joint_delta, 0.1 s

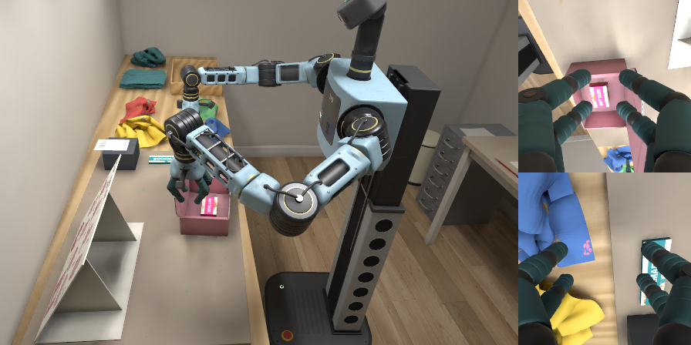R joints 59 46 -56 70 67 -92 -71, 555 -353 907, 0 0 -100, 2 100 0, 69, tips 19 -43 131, 19 42 131, -19 42 131, -19 -42 131. L joints 65 46 -52 94 82 -105 -145, 499 216 1029, -3 -16 -99, 99 -13 -1, 26, tips 18 21 132, 19 -21 131, -19 -21 131, -19 21 131. Torso joints 735. Base. Camera 407 1034 1669, -8 -82 -57, -100 4 8

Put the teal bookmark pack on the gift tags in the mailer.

R505489496486496499498501t500500500i500500500m500500500r500499500 L500498499486499502489501t500500500i500500500m500500500r500500500 B516510528
